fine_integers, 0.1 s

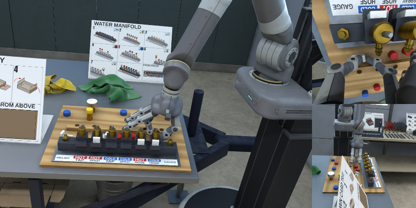R 478 66 41, 12 -2 -99, 97 -21 12, 9, tips 0 -16 176, 30 124 157, 0 16 178, -30 125 157. Camera 699 988 707, -18 -85 -49, -98 15 10
47803,6644,4135,23660,19161,1177,871,0,-1634,17593,3034,12440,15667,0,1567,17785,-3035,12466,15700

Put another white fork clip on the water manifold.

47852,6663,4065,23643,19160,1195,594,0,-1460,17553,3034,12449,15656,0,1226,17783,-3034,12460,15707
